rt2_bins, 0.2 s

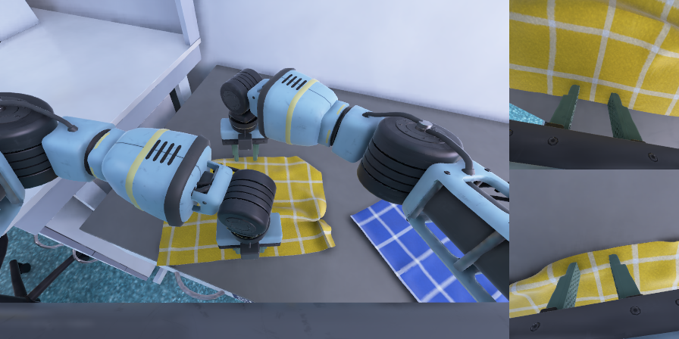R 595 24 775, 0 0 -100, 6 -100 0, 41. L 344 10 774, 0 0 -100, 5 -100 0, 40. Base. Head 0 54. Camera 199 0 1265, 58 0 -81, 0 -100 0

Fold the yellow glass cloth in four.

0 127 127 126 128 128 128 161 128 128 125 128 128 128 163 128 128 128 128 128
